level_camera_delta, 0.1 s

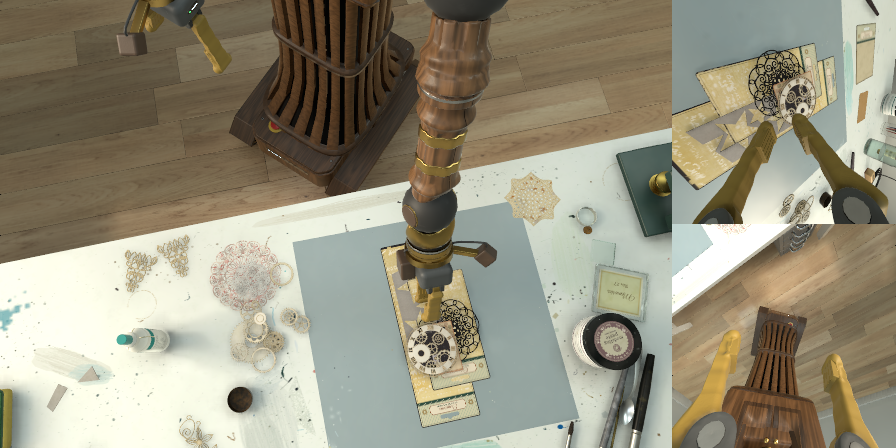R -203 634 407, 0 100 0, -84 0 55, 100. L 147 844 69, 11 83 -55, 16 -56 -81, 22. Camera 908, 0 97 23, 100 0 0

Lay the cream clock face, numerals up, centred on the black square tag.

R500500500500500500500 L497439523500500500500
